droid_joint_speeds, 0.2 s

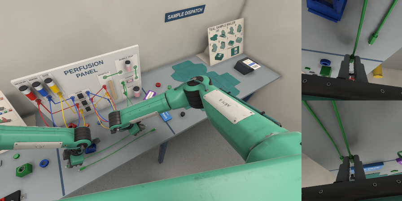R joints 68 2 -113 81 -123 98 -19, 518 -28 44, 20 -55 -81, 94 33 1, 10. L joints 73 44 -124 111 -117 89 9, 376 340 44, -19 54 -82, -94 -33 1, 10. Torso joints 776. Base. Camera 132 -11 761, 62 -11 -78, -17 -99 0

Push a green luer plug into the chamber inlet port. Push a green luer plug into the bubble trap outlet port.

[0.31, 0.10, -0.01, 0.45, -0.02, 0.03, -0.28, 1.00, 0.31, -0.01, 0.02, 0.36, -0.01, 0.27, -0.28, 1.00, 0.000, 0.000, 0.000, 0.00]
